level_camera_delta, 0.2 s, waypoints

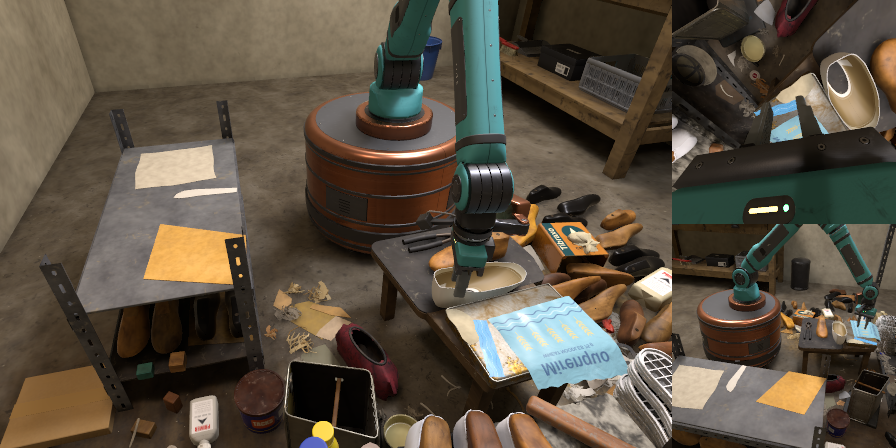R 244 603 622, 0 100 1, 12 -1 99, 33. Camera 777, 0 59 81, 100 0 0

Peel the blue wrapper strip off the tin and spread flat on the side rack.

R543548464499492499500
